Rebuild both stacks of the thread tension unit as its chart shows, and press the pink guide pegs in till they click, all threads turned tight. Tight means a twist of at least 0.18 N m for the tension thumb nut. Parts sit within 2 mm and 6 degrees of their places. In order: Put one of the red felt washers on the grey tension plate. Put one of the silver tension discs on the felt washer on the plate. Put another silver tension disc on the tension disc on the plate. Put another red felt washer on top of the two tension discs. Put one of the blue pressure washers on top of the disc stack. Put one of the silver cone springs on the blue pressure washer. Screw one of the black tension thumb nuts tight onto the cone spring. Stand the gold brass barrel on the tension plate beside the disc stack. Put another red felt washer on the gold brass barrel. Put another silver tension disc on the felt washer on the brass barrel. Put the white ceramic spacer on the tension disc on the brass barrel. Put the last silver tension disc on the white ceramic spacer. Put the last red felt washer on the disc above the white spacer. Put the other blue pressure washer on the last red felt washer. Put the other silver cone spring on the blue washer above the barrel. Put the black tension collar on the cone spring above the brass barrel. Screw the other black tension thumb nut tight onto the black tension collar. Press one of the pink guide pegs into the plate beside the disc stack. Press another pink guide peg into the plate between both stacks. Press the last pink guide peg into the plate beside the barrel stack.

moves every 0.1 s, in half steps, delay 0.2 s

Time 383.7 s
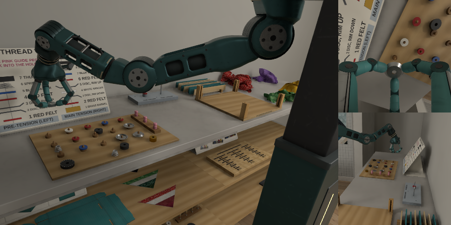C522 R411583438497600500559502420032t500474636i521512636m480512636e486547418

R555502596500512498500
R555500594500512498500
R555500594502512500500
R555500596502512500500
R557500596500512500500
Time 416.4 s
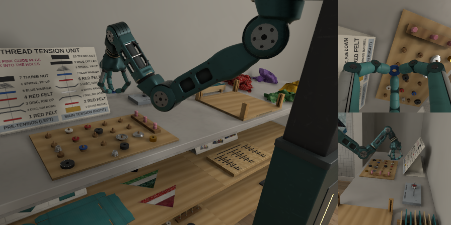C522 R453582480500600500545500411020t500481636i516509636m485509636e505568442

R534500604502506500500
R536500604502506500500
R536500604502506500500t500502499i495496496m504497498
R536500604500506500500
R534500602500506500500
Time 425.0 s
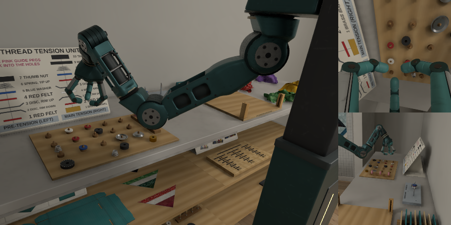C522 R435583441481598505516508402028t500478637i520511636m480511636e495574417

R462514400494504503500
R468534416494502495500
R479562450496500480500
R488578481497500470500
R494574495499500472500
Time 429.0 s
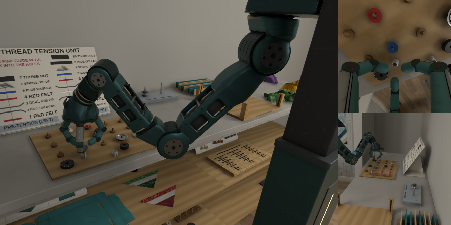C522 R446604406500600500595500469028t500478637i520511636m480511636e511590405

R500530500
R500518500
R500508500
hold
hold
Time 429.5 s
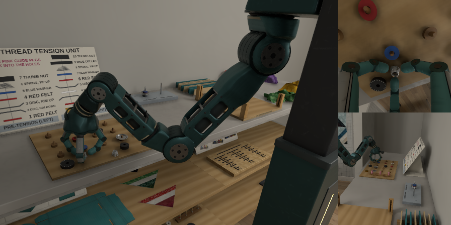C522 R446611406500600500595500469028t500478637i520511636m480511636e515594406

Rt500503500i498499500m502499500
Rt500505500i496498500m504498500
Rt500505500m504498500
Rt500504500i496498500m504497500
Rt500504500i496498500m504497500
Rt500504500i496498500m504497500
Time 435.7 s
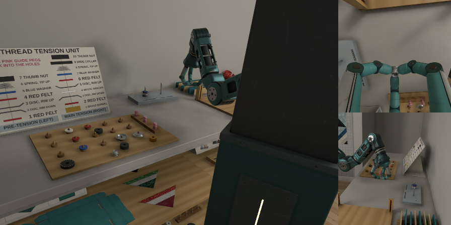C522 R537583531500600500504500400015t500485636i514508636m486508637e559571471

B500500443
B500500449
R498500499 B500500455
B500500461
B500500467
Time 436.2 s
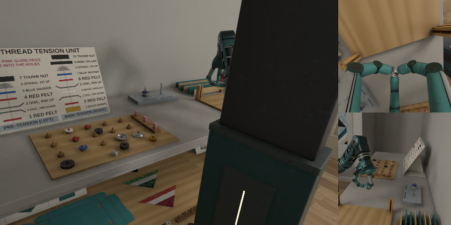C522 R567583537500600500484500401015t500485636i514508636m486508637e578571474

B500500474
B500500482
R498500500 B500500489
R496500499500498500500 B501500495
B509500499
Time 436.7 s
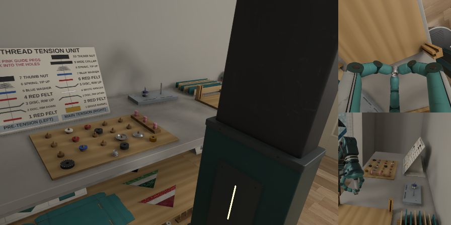C522 R585583537500600500471500404015t500485636i514508636m486508637e587571473

B524500501
B540500501
R511504507 B550500500
B552500500
B547500500
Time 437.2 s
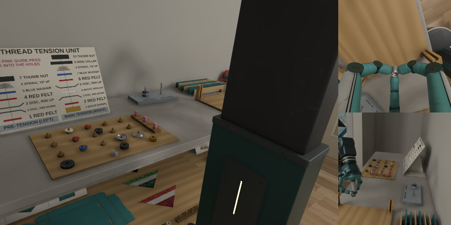C522 R593582542501600500471501404015t500485636i514508636m486508637e595571479

B536500500
Ri497497498m503497498 B520500500
Ri497497498m503497498 B506500502
Ri497497498m503497497 B499500507
Ri497497498m503497497 B499500514
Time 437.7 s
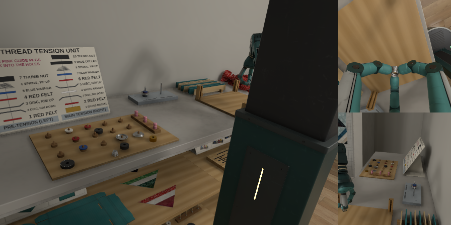C522 R611583557500600500471500404015t500485636i514508636m486508637e611571493

Ri497497498m503497497 B500500521
R502502502i498497498m503497498 B500500528
Ri498497498m503497498 B500500535
Ri498497498m503497498 B500500541
Ri498497498m503497498 B500500547
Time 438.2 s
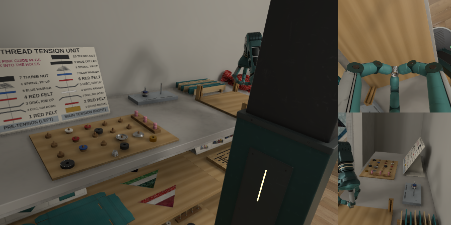C522 R604582556500600500475500403015t500485636i514508636m487508636e606571493

R498500500i498497498m503497498 B500500553
Ri498497498m503497498 B500500558
Ri498497498m503497498 B500500563
R498500499i498497498m503497498 B500500567
Ri498497498m503497498 B500500572
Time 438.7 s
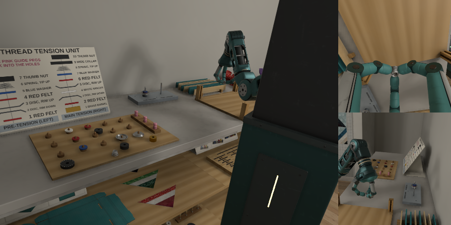C522 R575583553500600500494500400015t500485636i514508636m487508636e591571492

Ri498497498m503497498 B500500575
Ri498497498m503497498 B500500579
Ri498497498m503497498 B500500581
Ri498497498m503497498 B500500584
Ri498497498m503497498 B500500585
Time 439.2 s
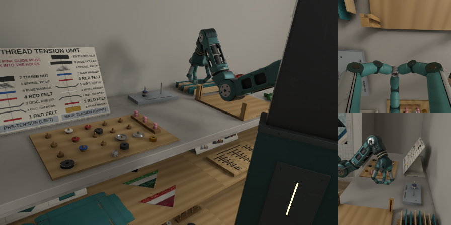C522 R542583542500600500518500402015t500485636i514508636m487508636e569571485

Ri498497498m503497498 B500500586
Ri498497498m503497498 B500500587
Ri498497498m502497498 B500500587
Ri498497498m502497498 B500500586
Ri498497498m502497498 B500500585
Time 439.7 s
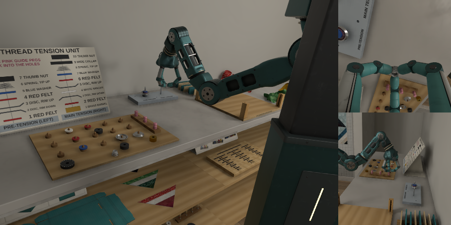C522 R503583517500600500548500412015t500485636i514508636m487508636e547571470

Ri498497498m502497498 B500500583
Ri498497498m502497498 B500500580
Ri498497498m502497498 B500500577
Ri498497498m502497498 B500500574
Ri498497498m502497498 B500500570
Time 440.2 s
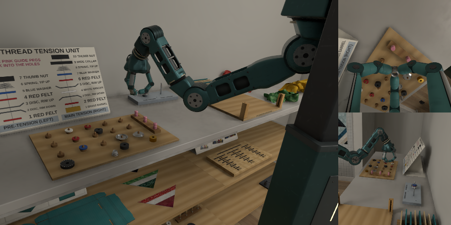C522 R473583476500600500574500433015t500485636i514508636m487508636e531571450

Ri498497498m502497498 B500500565
Ri498497498m502497498 B500500560
Ri498497498m502497498 B500500555
Ri498497498m502497498 B500500549
Ri498497498m502497498 B500500543
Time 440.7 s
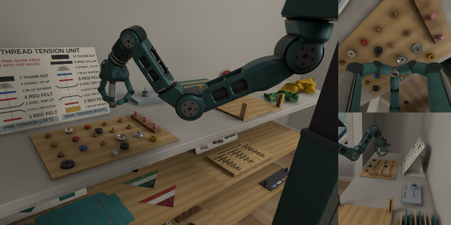C522 R460583441500600500589500454015t500485636i514508636m487508636e523571430

Ri498497498m502497498 B500500537
R500498502i498497498m502497498 B500500531
Ri498497498m502497498 B500500524
R502500502i498497498m502497498 B500500517
R502500504i498497498m502497498 B500500510
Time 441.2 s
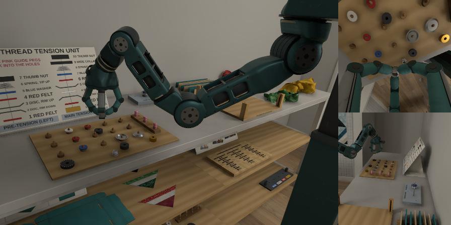C522 R457583420500600500595500467015t500485636i514508636m487508636e521571418

Ri498497498m502497498 B502500503
Ri498497498m502497498 B511500500
Ri498497498m502497498 B522500499
Ri498497498m502497498 B526500500
Ri498497498m502497498 B518500500
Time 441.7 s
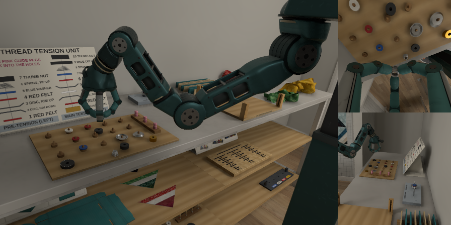C522 R456582415500600500596500472015t500485636i514508636m487508636e519571416

Ri498497498m502497498
Ri498497498m502497498
Ri498497498m502497498
Ri498497498m502497498
Ri498497498m502497498
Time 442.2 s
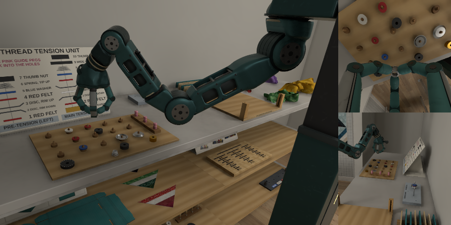C522 R450583422500600500596499472015t500485636i514508636m487508636e515571422

Ri498497498m502497498
Ri498497498m502497498
Ri498497498m502497498
Ri498497498m502497498
Ri498497498m502497498
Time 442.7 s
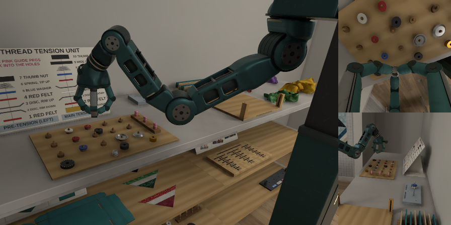C522 R451583421500600500596500472015t500485636i514508636m487508636e515571422

R499500508500502500500i498497498m502497498
R506500531500506500500i498497498m502497498
R513500558500512500500i498497498m502497498
R517500587500518500500i498497498m502497498
R521500606500522500500i498497498m502497498
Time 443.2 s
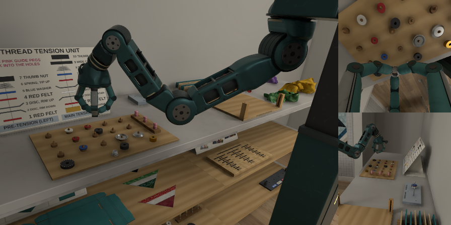C522 R451583423500600500595500470015t500485636i514508636m487508636e515571423

R522500612500524500500i498497498m502497498
R520500611500526500500i498497498m502497498
R520500609500526498500i498497498m502497498
R522500610500526498500i498497498m502497498
R522500610502524500500i498497498m502497498
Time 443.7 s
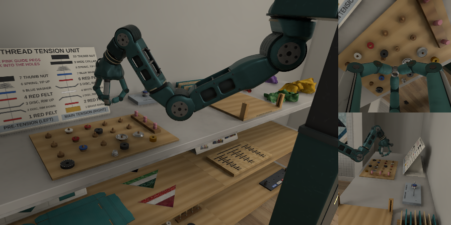C522 R456583450500600500587500451015t500485636i514508636m487508636e516574438

R522500612502524500500i498497498m502497498
R522498612500524500500i498497498m502497498
R520498611500524500500i498497498m502497498
R520500609502524500500i498497498m502497498
R522500610502522500500i498497498m502497498
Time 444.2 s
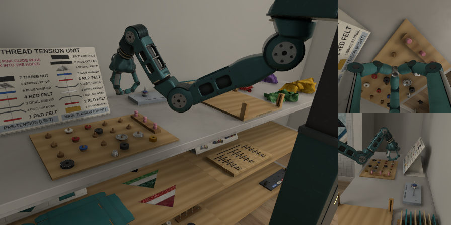C522 R462583480500600499574499433015t500485636i514508636m487508636e519572454

R522498610502522500500i498497498m502497498
R520498609502522500500i498497498m502497498
R520500611500522500500i498497498m502497498
R522500612500520500500i498497498m502497498
R522500610502518502500i498497498m502497498
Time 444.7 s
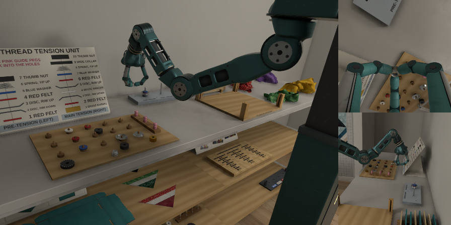C522 R468582509501600500558500419015t500485636i514508636m487508636e522566469

R520500609502518502500i498497498m502497498
R520498609502518500500i498497498m502497498
R519500603502516500500i498497498m502497498
R514512576502512502500i498497498m502497498
R508520547502508502500i498497498m502497498
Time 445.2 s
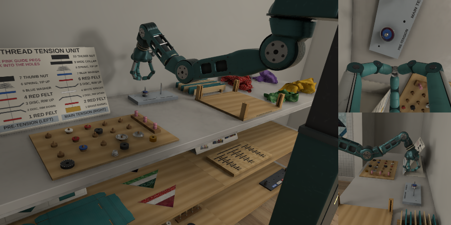C522 R473583536501600499544499410015t500485636i514508636m487508636e525554484

R501516520i498497498m502497498
Ri498497498m502497498
R498500500502500500500i498497498m502497498
Ri498497498m502497498
Ri498497498m502497498
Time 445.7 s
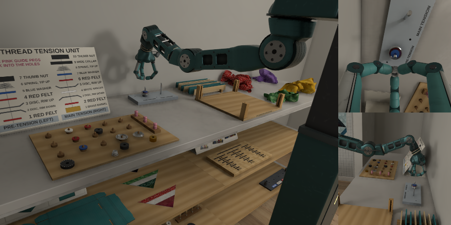C522 R476586551500600499537499407015t500485636i514508636m487508636e527546490

R502502502i498497498m502497498
R511506511i498497498m502497498
R520512519i498497498m502497498
R514516514i498497498m502497498
R505518505i498497498m502497498
R500524500i498497498m502497498
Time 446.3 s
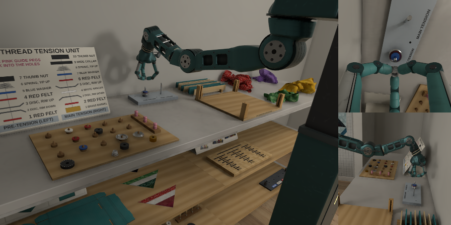C522 R478587553500600500537500407015t500485636i514508636m487508636e528547491

R500528500i498497498m502497498
R500526500i498497498m502497498
R500524500i498497498m502497498
R500530500i498497498m502497498
R500534500i498497498m502497498
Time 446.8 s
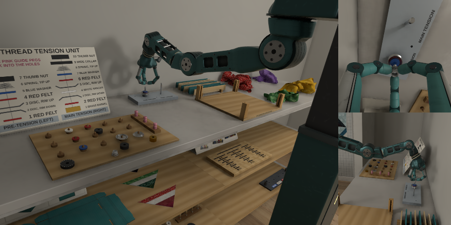C522 R478593553500600500537500407015t500485636i514508636m487508636e529550490

R500528498i498497498m503497498
R500522500i497496498m502497500
Ri497497498m502497499
Ri497497498m503497499
Ri497497498m503496498
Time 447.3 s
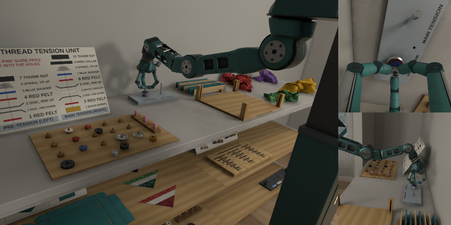C522 R478599553500600500537500407015t500485636i514508636m486508636e530552490

Ri498497499m503496498
Rt500501500i498498499m502497499
Ri500499500m501499500
Rt500499500i501500500m499500500
R504502502t500498500i502501500m499501499
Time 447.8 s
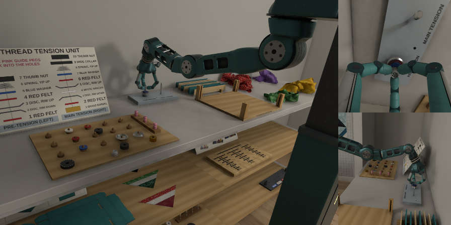C522 R478599553500600500537500407015t500485636i514508636m486508637e530552490

Rt500497500i502501500m499501499
Rt500497500i503502500m498501499
Rt500495500i504503500m496502500
Rt500495500
hold
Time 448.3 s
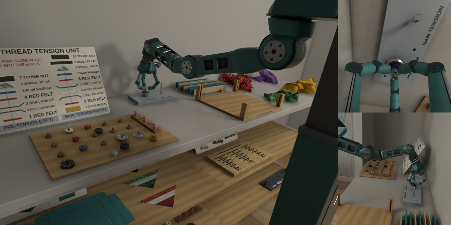C522 R478600553500600500537500407020t500482636i516509636m483510637e530552490

hold
R500492500
R500468500
R497442496t500497500i503502500m498501499
R487424478500496500500t500496500m497502499
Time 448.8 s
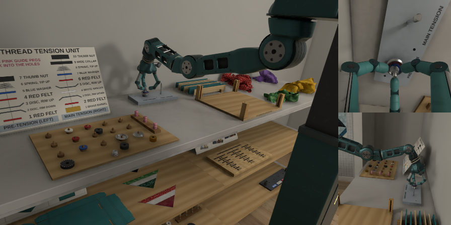C522 R478599553500600500537500407029t500477636i520511636m480512637e530552490

R475424456502492500500m497502500
R461452428502488502500
R449482409502484502500
R449498399502482502500
R453500397502484502500
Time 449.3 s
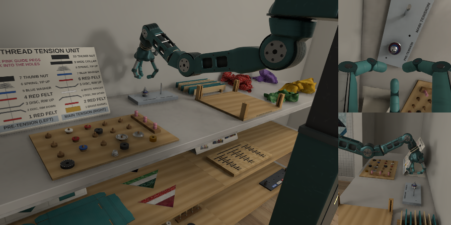C522 R473583545499600501541502409036t500474636i522513636m477513636e526551486

R459502396501484504500
R463500394501482504500
R470500393502482502500
R474500392502482502500
R480502391501482504500
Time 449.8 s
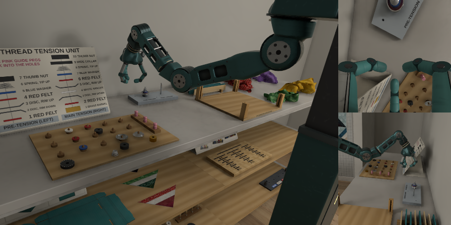C522 R462582520495600503554505416036t500474636i523513636m477513636e521562471

R484502389499482504500
R492500388499482504500
R498500389501482504500
R504500390501482504500
R508500388499482504500
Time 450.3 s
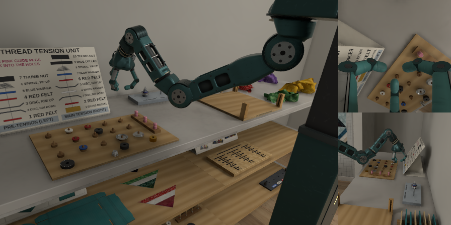C522 R456583491491600504567509426036t500474636i523513636m477513636e519572456

R514500389499482504500
R520500390499480504500
R526500392500480502500
R532500393500480502500
R536500394498480504500
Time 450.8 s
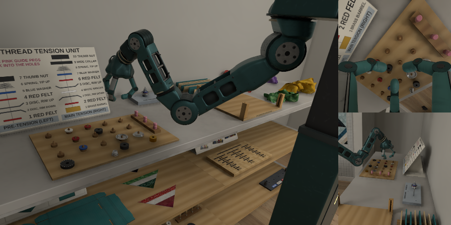C522 R459582458485599504579514440036t500474636i523513636m477513636e522580440

R540504396498478504500
R545510401498476504500
R542524411500478500500
R528554439500486486500
R512580467502494472500
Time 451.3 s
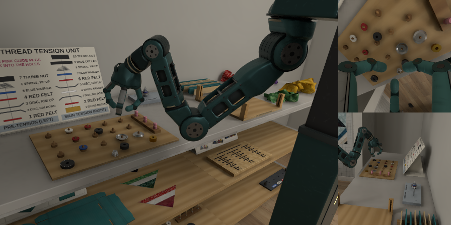C522 R469583430481598500589517457036t500474636i523513636m477513636e528587426

R502580488502500472500
R498562498501500480500
R500532502499500490500
hold
R500500500
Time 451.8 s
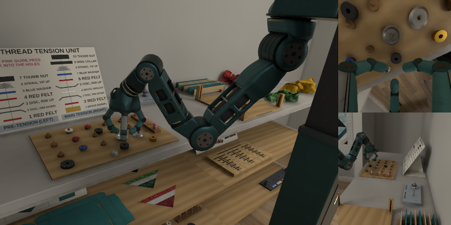C522 R473599421497600500593503462036t500474636i523513636m477513636e534592422

R500500500
R500504502
R501516508
R502530512
R503538510
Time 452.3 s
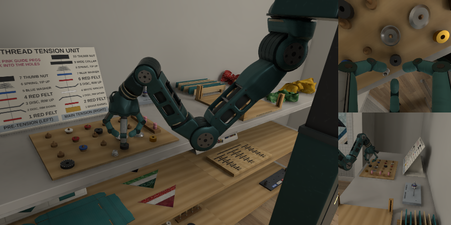C522 R473602421500600500593500463036t500474636i523513636m477513636e535592422

R501538504
R500528500
R498516500
R500508500
hold
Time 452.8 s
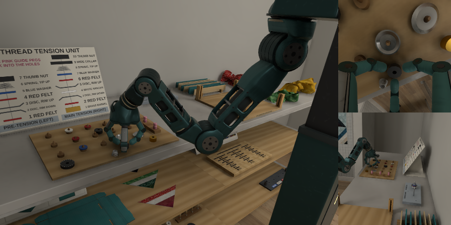C522 R474610423500600500593500462036t500474636i523513636m477513636e539596424

hold
R500500500t500502500m501500500
Rt500506500i496498500m504497500
hold
Rm504497500
